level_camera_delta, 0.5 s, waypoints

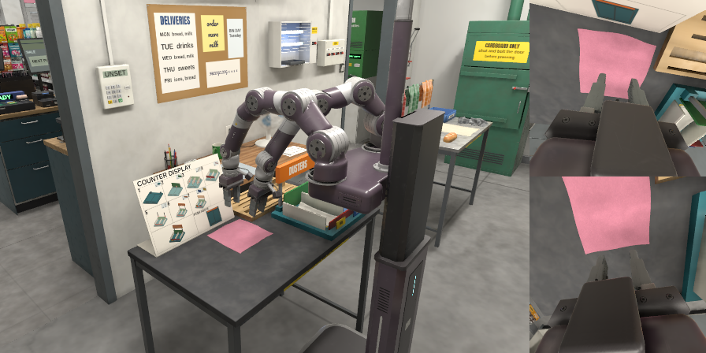R -36 691 1353, -17 97 16, 65 -1 76, 40. L -140 693 1443, 0 100 1, 65 -1 76, 40. Base. Camera 832, 0 37 93, 100 1 0

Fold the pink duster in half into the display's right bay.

R505498500500500501500 L505497500500500501500 B514513500
